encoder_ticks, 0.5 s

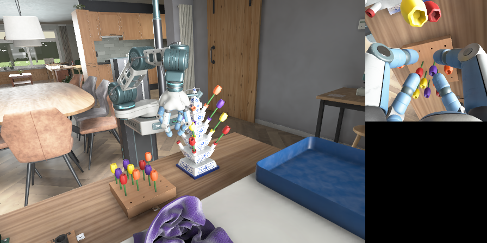R joints 76 -87 43 54 53 92 19, 526 -134 1004, -16 0 -99, 47 -88 -8, 38, tips 0 -29 157, 28 0 157, 0 28 157, -28 0 157. Torso joints 584. Base. Camera 1205 -550 1306, -78 53 -32, 57 82 -5
2915,1059,2543,2667,2654,3096,2265,38,0,-29,157,28,0,157,0,28,157,-28,0,157,584,0,0,2048

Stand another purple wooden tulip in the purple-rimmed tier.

3263,761,2624,2702,2541,2843,2192,38,0,-29,157,28,0,157,0,28,157,-29,0,157,583,0,0,2048
